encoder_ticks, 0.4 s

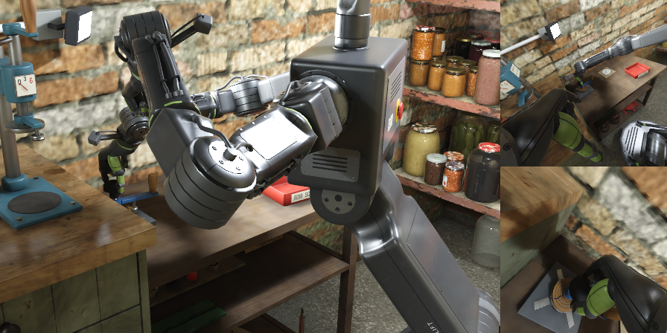R joints 66 12 -76 65 29 -80 82, 630 -80 111, 0 0 -100, 89 -45 0, 31, tips 16 14 125, 14 77 126, 7 43 74, -10 40 66, -21 39 59. L joints 68 88 -33 132 123 -75 17, 289 227 409, -20 -26 -95, -77 64 -1, 72, tips 15 12 123, 15 -106 124, 6 -44 74, -10 -40 66, -21 -39 60. Torso joints 401. Base. Camera -222 1167 750, 33 -87 -37, -93 -36 1
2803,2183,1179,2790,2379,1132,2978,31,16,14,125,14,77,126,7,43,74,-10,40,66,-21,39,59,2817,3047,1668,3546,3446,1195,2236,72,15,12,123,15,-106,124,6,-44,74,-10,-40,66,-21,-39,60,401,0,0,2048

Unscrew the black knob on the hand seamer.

2825,2316,1140,2850,2633,1455,2427,14,16,37,120,18,55,121,7,43,68,-10,40,61,-20,39,56,2816,3051,1668,3545,3449,1197,2231,72,15,12,123,16,-106,124,6,-44,75,-10,-40,66,-21,-39,60,402,0,0,2048
